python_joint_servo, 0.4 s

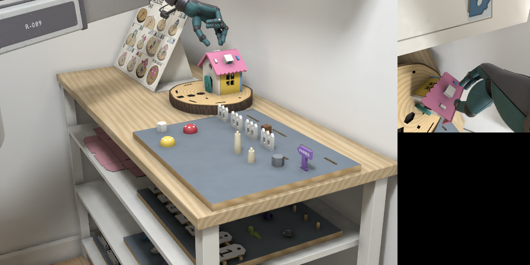R joints -24 95 225 -47 -73 16, 804 168 174, -1 -63 -77, 100 0 -1, 33, tips 15 23 122, 24 71 123, 6 72 123, -9 31 76, -18 31 67. Torso joints 583. Base. Camera 16 -1266 505, 42 83 -36, 89 -46 -3
arm.servo_j([-0.412, 1.651, 0.225, -0.827, -1.275, 0.274])
arm.gripper.move(0.033)
arm.move_thumb(0.015, 0.023, 0.122)
arm.move_index(0.024, 0.071, 0.123)
arm.move_middle(0.006, 0.072, 0.123)
arm.move_ring(-0.009, 0.031, 0.076)
arm.move_little(-0.018, 0.031, 0.067)
torso.move(0.583)
base.move(0.000, 0.000, 0.000)

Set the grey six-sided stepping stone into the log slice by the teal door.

arm.servo_j([-0.402, 1.663, 0.221, -0.823, -1.277, 0.258])
arm.move_thumb(0.016, 0.023, 0.122)
arm.move_ring(-0.008, 0.032, 0.078)
arm.move_little(-0.018, 0.032, 0.070)
